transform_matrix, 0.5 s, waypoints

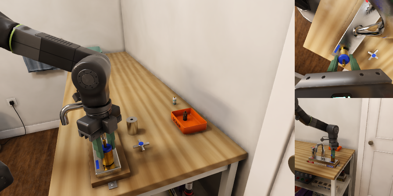R 302 -503 906, 0 0 -100, 100 -4 0, 34. Camera 22 -834 1262, 76 49 -44, 52 -85 -5
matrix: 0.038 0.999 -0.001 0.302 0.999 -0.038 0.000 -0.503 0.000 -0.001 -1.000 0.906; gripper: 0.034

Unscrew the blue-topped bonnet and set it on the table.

matrix: -0.877 0.481 -0.001 0.303 0.481 0.877 0.000 -0.503 0.001 -0.001 -1.000 0.905; gripper: 0.024
